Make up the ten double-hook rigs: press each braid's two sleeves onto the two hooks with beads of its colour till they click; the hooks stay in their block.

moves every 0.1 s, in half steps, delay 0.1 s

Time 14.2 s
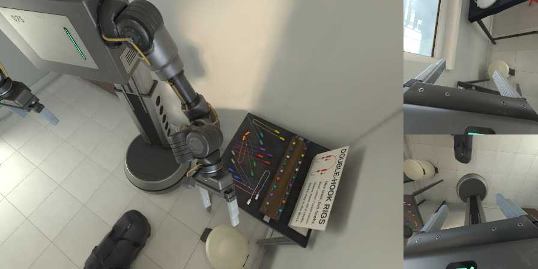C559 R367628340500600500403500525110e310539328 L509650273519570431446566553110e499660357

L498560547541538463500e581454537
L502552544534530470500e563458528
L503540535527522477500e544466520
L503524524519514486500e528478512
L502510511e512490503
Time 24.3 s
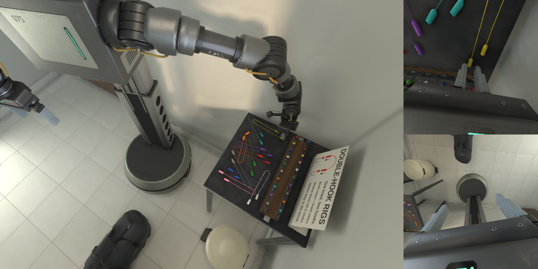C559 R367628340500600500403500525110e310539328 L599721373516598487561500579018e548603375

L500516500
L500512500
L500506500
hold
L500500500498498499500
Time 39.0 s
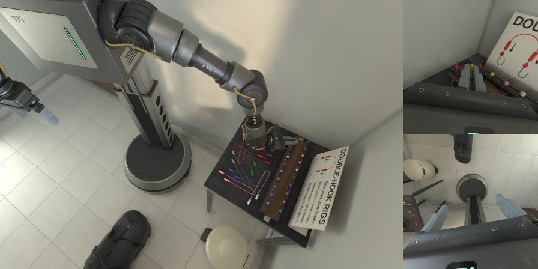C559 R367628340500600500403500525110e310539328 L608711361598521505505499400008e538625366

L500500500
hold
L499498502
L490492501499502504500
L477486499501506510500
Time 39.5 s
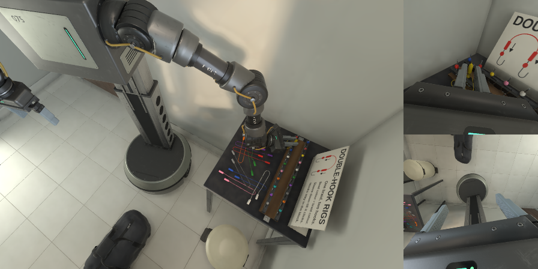C559 R367628340500600500403500525110e310539328 L608711361598521505505499400018e538625366

L465478498500510519500
L457474500500512526500
L453470502501514532500
L450470507501516534500
L450472515503516535500
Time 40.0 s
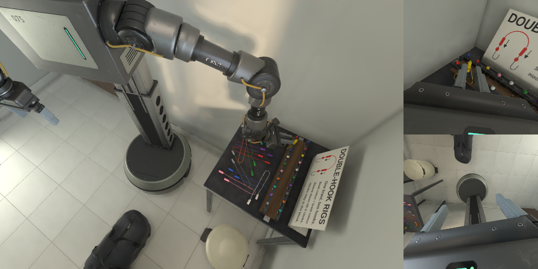C559 R367628340500600500403500525110e310539328 L599706361593536497497499400018e545610365

L448478521505516537500
L449486526505516537500
L452492528506516535500
L456502533506516535500
L459510533507518536500
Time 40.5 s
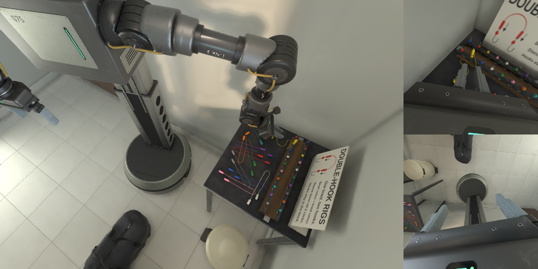C559 R367628340500600500403500525110e310539328 L587701366578562488484500401018e549591360

L462518535507518536500
L465524535507518536500
L472528532508516534500
L478530526509516530500
L485528519507512522500
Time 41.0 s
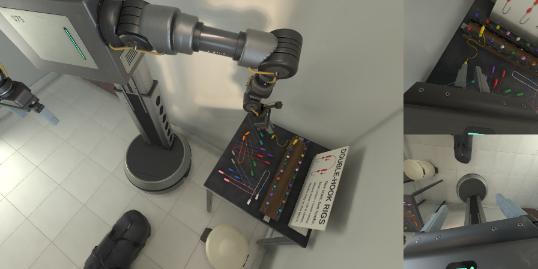C559 R367628340500600500403500525110e310539328 L579706374555582483471500404018e549588361

L491528511504508515500
L495518504
hold
L499500502502500501500
hold
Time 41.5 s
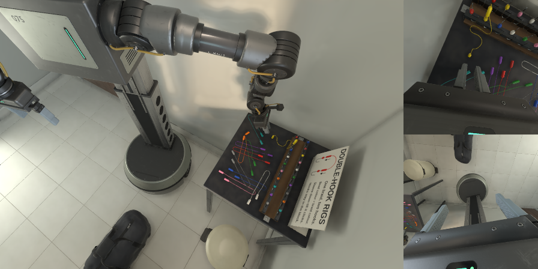C559 R367628340500600500403500525110e310539328 L577711377544588483465500406018e549590363

L500500500
hold
hold
hold
L503506499497500493505
L506514499494500487500
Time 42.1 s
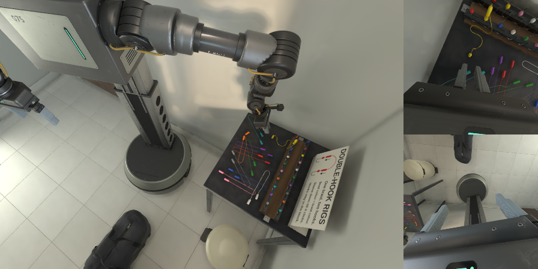C559 R367628340500600500403500525110e310539328 L577711377544588484465500406018e549590363

L511522498490500479500
L517526497489500473500
L518528498488500468500
L517526497487500465500
L517524497487500465500
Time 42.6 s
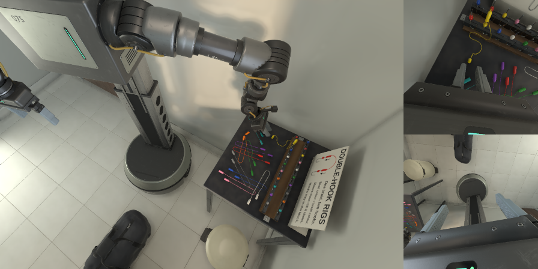C559 R367628340500600500403500525110e310539328 L580717376560576477465500406023e548601369

L517522497487498465500
L517518497487498465500
L515516496489500469500
L518516495492500480500
L523516494
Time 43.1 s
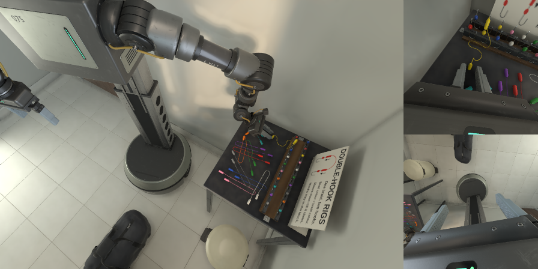C559 R367628340500600500403500525110e310539328 L584722375578555471465500406023e543618377

L519510493
hold
L500502500
hold
hold
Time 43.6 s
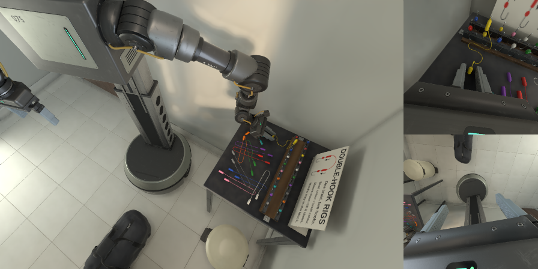C559 R367628340500600500403500525110e310539328 L587724374579553470465499406023e541621379

hold
L500498500500500500483
hold
hold
hold
hold
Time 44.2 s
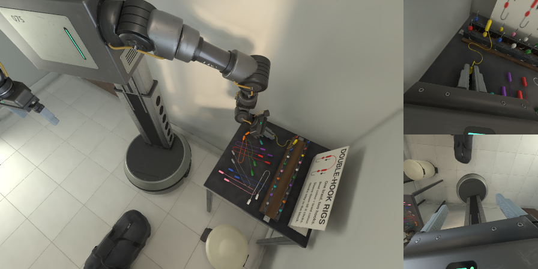C559 R367628340500600500403500525110e310539328 L587723374579553470465499406008e541621379

hold
L500498500500500500497
L498482499
L499460497
L507434490
L513418480
L522414464
